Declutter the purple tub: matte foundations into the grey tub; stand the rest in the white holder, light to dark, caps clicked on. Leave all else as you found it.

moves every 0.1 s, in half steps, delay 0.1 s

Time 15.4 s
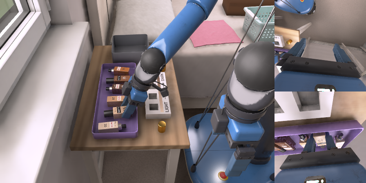C542 R482652390458591495513500401034e556557440 L542611321500600500500500400094e599576372

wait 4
R500478500
R500452502
R502432512
R504420526500502500500
R505428552500504500500
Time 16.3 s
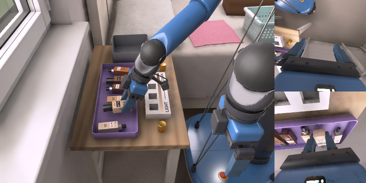C542 R482643391458591494513500401034e562562446 L542611321500600500500500400094e599576372

R507446578
R507464592500502500500
R508476598500504500500
R508484600
R510486600502502502500
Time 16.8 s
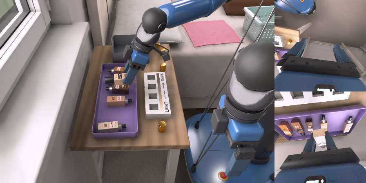C542 R484629412459591495511499401034e573571461 L542611321500600500500500400094e599576372

R510490600502504502500
R511494602
R511496602
R510498600500504500500
R510498600
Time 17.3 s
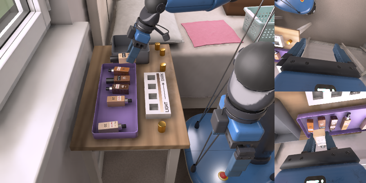C542 R487627440458591496509500400034e585575473 L542611321500600500500500400094e599576372

R510500600
R510504600502504500500
R510506600
R510508600
R512512597500504502500
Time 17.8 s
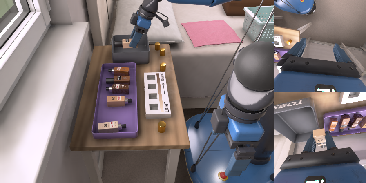C542 R489627468458591497506500400034e593576477 L542611321500600500500500400094e599576372

R511516589
R508518582502504500500
R507516562
R504512542
R501506524
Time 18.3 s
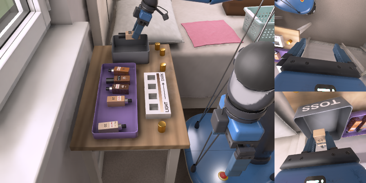C542 R492632491458591498503500400034e595576478 L542611321500600500500500400094e599576372

hold
R500500502
hold
hold
R502516500
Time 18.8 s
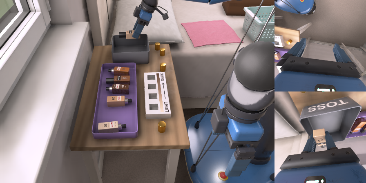C542 R492633495458591499503500400034e594576478 L542611321500600500500500400094e599576372

R502536500
R500554500
R500564500
R502556500
R502540500
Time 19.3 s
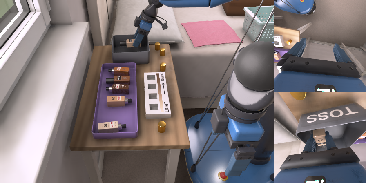C542 R492646495458591499503500400034e593576479 L542611321500600500500500400094e599576372

R502528500
R500520500500502500515
R500508500500502500511
R500500498
hold
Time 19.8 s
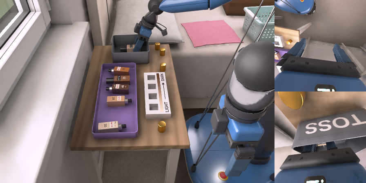C542 R492652495458591499502500400034e591575479 L542611321500600500500500400094e599576372

hold
hold
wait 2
R500476502
R500450498
R498428486499500494500
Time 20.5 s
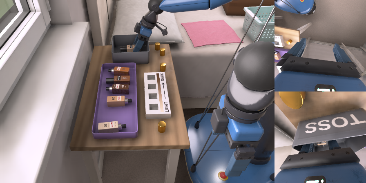C542 R492650495458591499502500400045e592576479 L542611321500600500500500400094e599576372

R494420471499502490500
R482442442500502488500
R474472415500502486500
R470490401500502486500
R469498399500502486500
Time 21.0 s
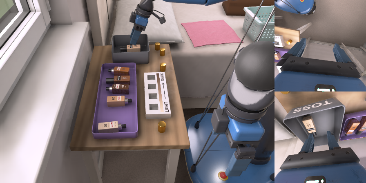C542 R489634482466594500501500400045e588575478 L542611321500600500500500400094e599576372

R469498399498502486500
R469500399498502488500
R470504401499502490500
R470508403499500492500
R471516409
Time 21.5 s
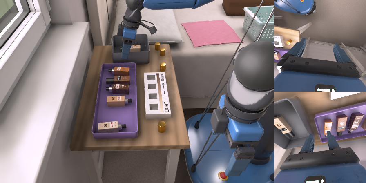C542 R480634454478597501498500400045e571572472 L542611321500600500500500400094e599576372

R475522423
R482522444
R488518461
R493510481
R497504494
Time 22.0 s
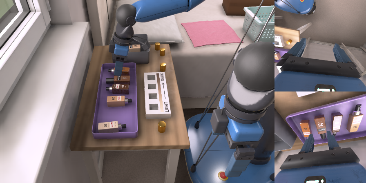C542 R474640435479598501499500400045e559567463 L542611321500600500500500400094e599576372

R500500498
hold
hold
hold
R500520502
R500538502
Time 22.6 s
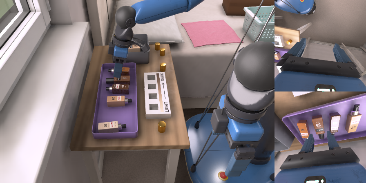C542 R474640434479598500499500400045e559566463 L542611321500600500500500400094e599576372

R500544500
R500542500
R502534500
R500522500
R502510500
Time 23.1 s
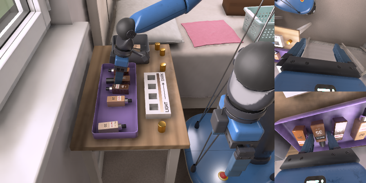C542 R474651434479598500499500400045e555564461 L542611321500600500500500400094e599576372

hold
R500500500500500500460
R500500500500500500460
R500498500500500500460
hold
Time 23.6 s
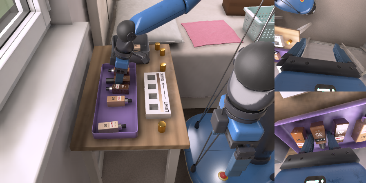C542 R474653434479598500499500400045e554564461 L542611321500600500500500400094e599576372

R500500500500500500460
R500500500500500500490
R502500500500500500490
R502500500500500500490
R500500500
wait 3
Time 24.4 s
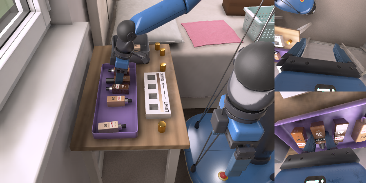C542 R474653434479598500499500400034e554564461 L542611321500600500500500400094e599576372

hold
R500478500
R500454502
R504432512
R508420525500498500500
R517434550
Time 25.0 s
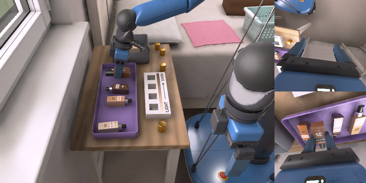C542 R475641436479598500499500400034e559566463 L542611321500600500500500400094e599576372

R527456575
R531474587500498500500
R531486590
R533496592502498500500
R533500590502498500500
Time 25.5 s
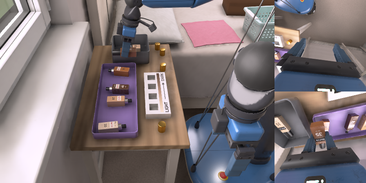C542 R482632457479598499501499400034e572572472 L542611321500600500500500400094e599576372

R530502585500498500500
R527504575
R520504558502498500500
R514504538
R507502521
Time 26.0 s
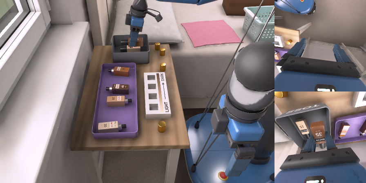C542 R489633477479598499503500400034e581574478 L542611321500600500500500400094e599576372

hold
hold
hold
R500516502
R500536502
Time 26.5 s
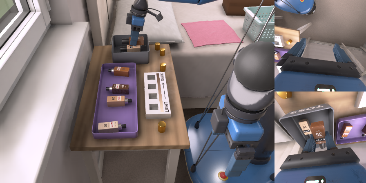C542 R490634479479598500503500400034e582574478 L542611321500600500500500400094e599576372

R500554500
R500564500
R500556500
R500540500
R500526500
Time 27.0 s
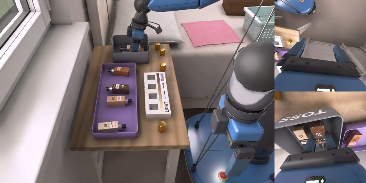C542 R489649479479598500503500400034e580574478 L542611321500600500500500400094e599576372

R500518500500500500514
R500510500500500500511
hold
hold
hold
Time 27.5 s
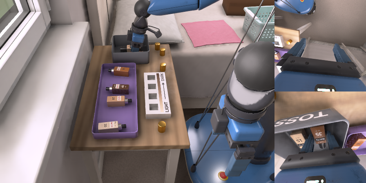C542 R489652479479598500503500400045e579574478 L542611321500600500500500400094e599576372

hold
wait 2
R502488500 L486506516500500502460
R502476500 L471512537501500504460
R500466500 L455518555501500506460
R498456500 L443524569499498508500
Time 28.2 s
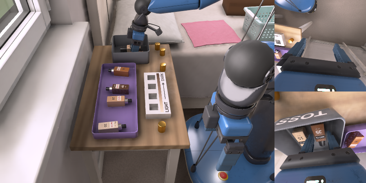C542 R490649479479598500503500400045e580574478 L537613327498600500500500400094e600576373

R500452502500502502500 L438526576
R504452501500502502495 L438526578501500506461
R514456502 L438526576501500508500
R523462505 L438526576501500508500
R533476507498500502500 L438526576501500508500
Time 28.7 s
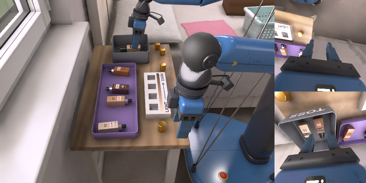C542 R492636480478598500502501400040e584575478 L520621347492600499501499400043e600576371

R544490508 L438526576503498508500
R548498509 L438526578503498508500
R548500509 L436524576501500508500
R548500509500500502500 L436524576501500508500
R546500510 L436526576501500506500
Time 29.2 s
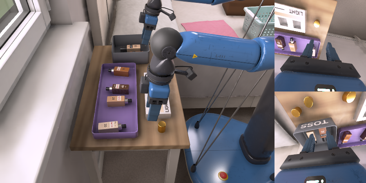C542 R504634482477597499502500400040e596576478 L502628369486599499502500400043e591575370

R546502510 L438526576501500506500
R546504510500502502500 L438524576501500508500
R546510510 L436524576501498508500
R544516508 L436524574501498506500
R537522507500500502500 L441524569501500506500
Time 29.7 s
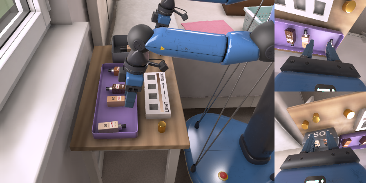C542 R517635485475597500501500400040e610575476 L485636390480598499503500400043e576573374

R529526506 L448520562501500508500
R521522505 L460514548
R515514504 L472510532501500504500
L484504516
R504502499 L495500505
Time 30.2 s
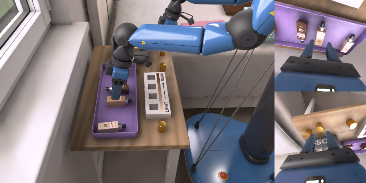C542 R523641487474597500501500400040e616573475 L473640403476597499503500400043e563569380

hold
R500500500
hold
L498500500
hold
R500502500 L500502500
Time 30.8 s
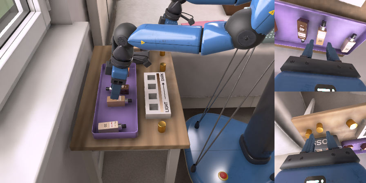C542 R523641487474597500501500400040e617573475 L473640403476597499503500400043e562568381

R500518500 L502520500
R500536500 L502538500
R500544500 L500544500
R500542500 L500542500
R502534500 L500532500
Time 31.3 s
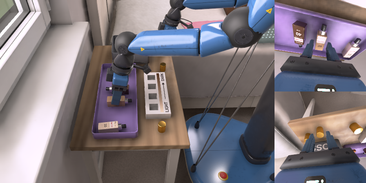C542 R523649487474597500501500400040e615574475 L473649403476597499503500400043e560567381

R502522500 L500522500
R500510500 L502512500
hold
L500498500
R500500500500500502460 L500498500500502500460
L500500500500502500460
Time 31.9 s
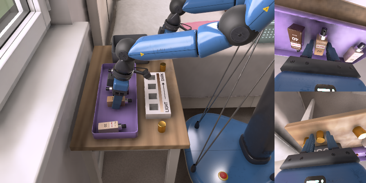C542 R523653487474597500501500400040e614574475 L473653403476597499503500400043e558566382

L500500500500500500460
R500498500
hold
L500500500500500500470
hold
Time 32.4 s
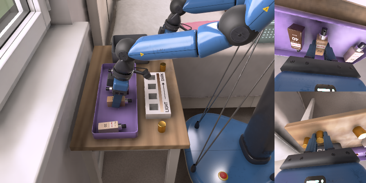C542 R523653487473596500501500400025e614574475 L473653403476597499502500400029e558566382

hold
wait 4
R500478500 L500492500
R499456494498500500500 L500484500502498498500
R493446463493498507500 L504476499505490489500
R484446432488498516500 L508468501507484481500
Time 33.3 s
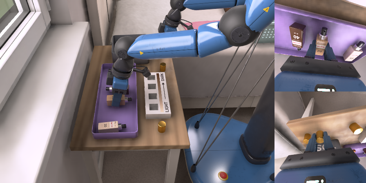C542 R523647485472596499502499400025e616573475 L473651403478598500504501400029e558566382

R478450414485498520500 L512466500508480475500
R475456409481498521500 L516470500508478473500
R474460407481498523500 L522474501510478472500
R476462406483498523500 L528476500510478472500
R476462404483498523500 L532478499510478472500
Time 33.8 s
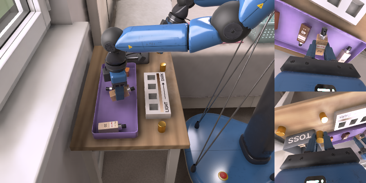C542 R517634461455588485505485401025e622572481 L478643404501600507525506403029e553564381

R476462404481498523500 L533480501510478472500
R476462404481498523500 L535482501510478472500
R474464405481496521500 L536484501508478473500
R474464403483496521500 L535484501508478473500
R476464404483498523500 L533482501510478472500
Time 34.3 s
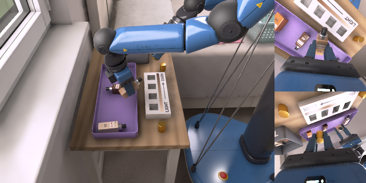C542 R511624435439573470511471405025e618572488 L487638404524595519547506412029e550562379

R477468412483498523500 L531482502510478474500
R479472422483498521500 L528484500509480477500
R483484440486498516500 L522488501507484481500
R486496462491498509500 L514492502506490485500
R492500483495498505500 L508494501503494492500
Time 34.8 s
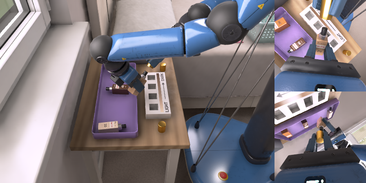C542 R505617414428556460519460410025e609574488 L495634404539586533563501422029e548562376

R495502495498500502500
hold
L502500500
R500500500
hold
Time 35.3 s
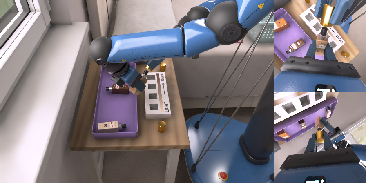C542 R504617412427555459519459411025e607574487 L496633404541585534564500423029e548561376

hold
R491510493
R484520488
R484520488
R486514490
R491512491
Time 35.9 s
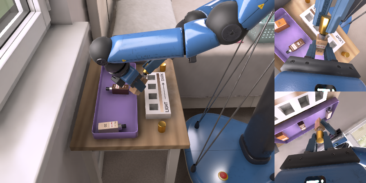C542 R501621410427554459519459411025e604575485 L495633404541585534564500423029e548561376

R493512491
R493510493
R493508495
R493506497
R496504499
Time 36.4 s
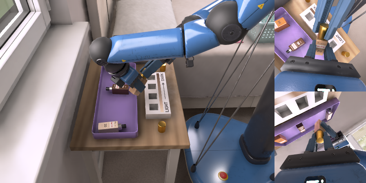C542 R499624408427554459519459411025e602575483 L495634404540585534564500423029e548561375

R500500502 L505496503
R505494503
R505494503
hold
hold
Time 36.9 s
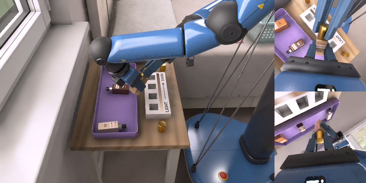C542 R500623409427555459519459411025e602575483 L496633405541585534564500423029e548561376

L500500500500500500517
hold
hold
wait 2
L500500500
R500500500 L498500498
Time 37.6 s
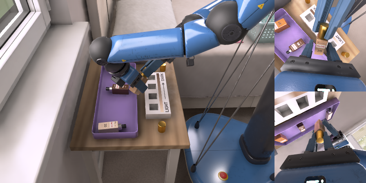C542 R500623409427555459519459411025e603575483 L496633405541585534564500423046e548561376

L493498493
L484498486500502502500
R502500500503508490500 L473498478497506507500
R504500499507518479500 L467496468496510513500
R506498499509522477500 L472496462494512515500
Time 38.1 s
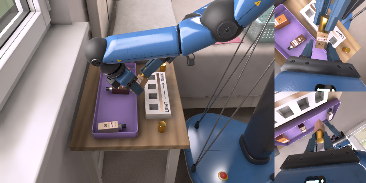C542 R500623409428560464513460409025e602575483 L491633401539586532562501421046e545559375

R510496497509524477500 L482498456494512517500
R511498494510524474500 L493500452494514517500
R511496494508522475500 L503500451492514517500
R511496494508522475500 L507500452492514517500
R512498496508524475500 L512500454494514517500
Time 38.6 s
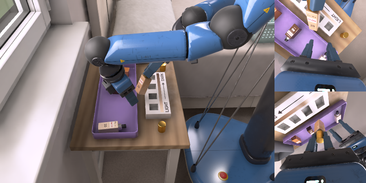C542 R503623408439578485483469406025e594576476 L488633388528594522551505414046e549562372

R514502496508524475500 L514500456494512515500
R514506496508522473500 L516502455494512515500
R510510499508522473500 L518502455494514517500
R506512501510524474500 L518500457494514517500
R507512503511522476500 L514500460494514515500
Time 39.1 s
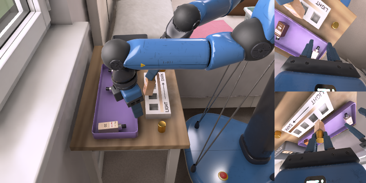C542 R506625407460592504456485411025e584574465 L492633375515598514538508408046e562569369

R507510503509520477500 L511500464494512515500
R507508503505518481500 L510500474494508511500
R504504501504512487500 L508500483495506507500
R502502502501506494500 L503500490499504504500
R500500502500502498500
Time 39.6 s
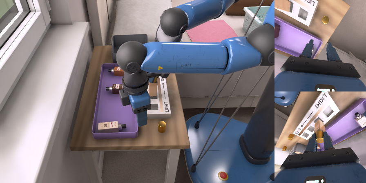C542 R507627408478596516441500419025e576571456 L495633367505600509529507404046e572572368

hold
hold
hold
R500508500
R502516500
R502520500
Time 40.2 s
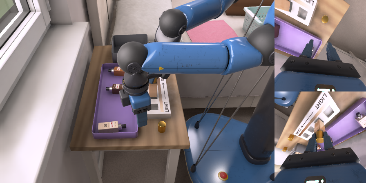C542 R507629408478596516441500419025e575571456 L495633367505600509528507404046e572572368

R500520500
R500518500
R500518500
R500514500
R500510500500500500516
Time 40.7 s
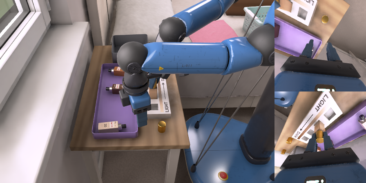C542 R507635408479596516441500419025e575570456 L495633367505600509528507404046e572572368

hold
L502500500
hold
hold
hold
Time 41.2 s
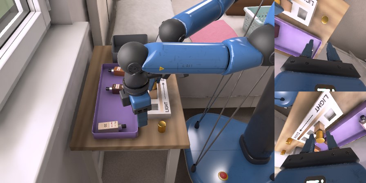C542 R507635408479596516441500419041e575570456 L495633367505600509528507404046e572572368

hold
hold
R500478500
R496456503500498500500
R475450512500488498500
R449454522499476496500 L502500502498502502494
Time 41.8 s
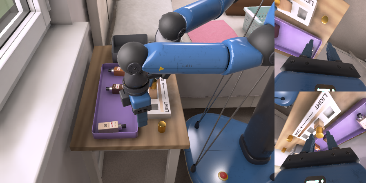C542 R506629409478596515443500418041e575571456 L495633367505600509528507404046e572572368

R427472529499470496500 L511506505495508511500
R416494534499468496503 L525512506495516519500
R416514536500468498500 L542518512493520523500
R426530533498468498500 L553522517491518523500
R445548524498468498500 L555522516491518523500
